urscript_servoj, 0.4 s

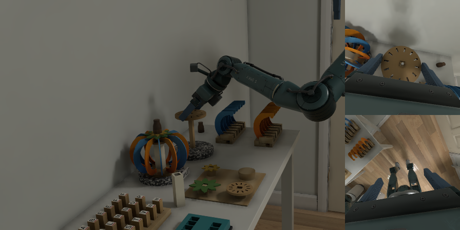R joints 113 29 -81 111 -64 100 -94, 345 -73 406, 0 0 -100, 0 -100 0, 110. L joints 20 41 -4 89 24 -67 26, 574 489 146, 63 26 -73, 39 -92 0, 103. Torso joints 465. Base. Camera -425 1373 518, 75 -61 -27, -64 -76 -8
servoj([1.9667, 0.5136, -1.4192, 1.9458, -1.1157, 1.7522, -1.6394]) # right
rq_move(0) # right
servoj([0.3510, 0.7231, -0.0764, 1.5448, 0.4157, -1.1631, 0.4613]) # left
rq_move(17) # left
set_torso([0.465])
set_base([0.000, 0.000, 0.0000])

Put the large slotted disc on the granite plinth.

servoj([1.9665, 0.5119, -1.4198, 1.9435, -1.1161, 1.7525, -1.6401]) # right
servoj([0.3321, 0.7086, -0.0802, 1.5200, 0.4012, -1.1221, 0.4615]) # left
rq_move(30) # left
set_base([0.000, 0.000, -0.0001])
